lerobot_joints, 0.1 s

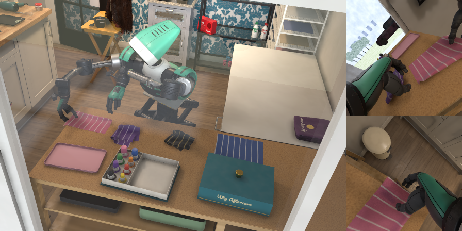R joints 101 42 -68 79 79 -103 101, 626 -202 800, -23 55 -80, 32 -73 -60, 55, tips 15 12 124, 24 82 125, 6 82 125, -10 41 66, -22 39 59. L joints 135 21 -95 121 68 -102 110, 491 0 885, 17 8 -98, -95 -25 -18, 34, tips 15 -23 125, 24 -71 125, 6 -71 125, -10 -40 66, -22 -39 59. Torso joints 87. Base. Camera 1556 1143 1993, -67 -46 -59, -61 79 7
{"right_j1.pos": 100.7, "right_j2.pos": 42.1, "right_j3.pos": -67.9, "right_j4.pos": 79.3, "right_j5.pos": 79.4, "right_j6.pos": -103.2, "right_j7.pos": 101.3, "right_grip.pos": 58, "right_thumb_x.pos": 14.7, "right_thumb_y.pos": 11.6, "right_thumb_z.pos": 124.3, "right_index_x.pos": 23.7, "right_index_y.pos": 81.9, "right_index_z.pos": 125.2, "right_middle_x.pos": 6.0, "right_middle_y.pos": 81.9, "right_middle_z.pos": 125.4, "right_ring_x.pos": -9.7, "right_ring_y.pos": 40.6, "right_ring_z.pos": 65.8, "right_little_x.pos": -21.7, "right_little_y.pos": 39.2, "right_little_z.pos": 59.1, "left_j1.pos": 135.3, "left_j2.pos": 21.3, "left_j3.pos": -94.9, "left_j4.pos": 121.0, "left_j5.pos": 68.4, "left_j6.pos": -102.1, "left_j7.pos": 110.0, "left_grip.pos": 35, "left_thumb_x.pos": 15.2, "left_thumb_y.pos": -22.5, "left_thumb_z.pos": 124.6, "left_index_x.pos": 23.8, "left_index_y.pos": -71.0, "left_index_z.pos": 125.1, "left_middle_x.pos": 6.2, "left_middle_y.pos": -71.1, "left_middle_z.pos": 125.1, "left_ring_x.pos": -9.9, "left_ring_y.pos": -40.0, "left_ring_z.pos": 65.6, "left_little_x.pos": -21.5, "left_little_y.pos": -39.3, "left_little_z.pos": 59.5, "t1.pos": 86.8, "forward.pos": 0.0, "left.pos": 0.0, "turn_left.pos": 0.0}

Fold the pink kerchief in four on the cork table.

{"right_j1.pos": 100.2, "right_j2.pos": 41.8, "right_j3.pos": -67.5, "right_j4.pos": 80.1, "right_j5.pos": 80.1, "right_j6.pos": -103.2, "right_j7.pos": 102.4, "right_grip.pos": 58, "right_thumb_x.pos": 14.8, "right_thumb_y.pos": 11.4, "right_thumb_z.pos": 124.2, "right_index_x.pos": 23.7, "right_index_y.pos": 82.1, "right_index_z.pos": 125.2, "right_middle_x.pos": 6.8, "right_middle_y.pos": 82.7, "right_middle_z.pos": 125.3, "right_ring_x.pos": -9.7, "right_ring_y.pos": 40.6, "right_ring_z.pos": 65.4, "right_little_x.pos": -21.5, "right_little_y.pos": 39.2, "right_little_z.pos": 59.1, "left_j1.pos": 135.3, "left_j2.pos": 21.3, "left_j3.pos": -94.9, "left_j4.pos": 121.0, "left_j5.pos": 68.4, "left_j6.pos": -102.1, "left_j7.pos": 110.0, "left_grip.pos": 35, "left_thumb_x.pos": 15.3, "left_thumb_y.pos": -22.6, "left_thumb_z.pos": 124.6, "left_index_x.pos": 23.7, "left_index_y.pos": -71.1, "left_index_z.pos": 125.0, "left_middle_x.pos": 6.1, "left_middle_y.pos": -71.1, "left_middle_z.pos": 125.2, "left_ring_x.pos": -9.9, "left_ring_y.pos": -39.9, "left_ring_z.pos": 65.6, "left_little_x.pos": -21.2, "left_little_y.pos": -39.1, "left_little_z.pos": 59.0, "t1.pos": 86.9, "forward.pos": 0.0, "left.pos": 0.0, "turn_left.pos": 0.0}
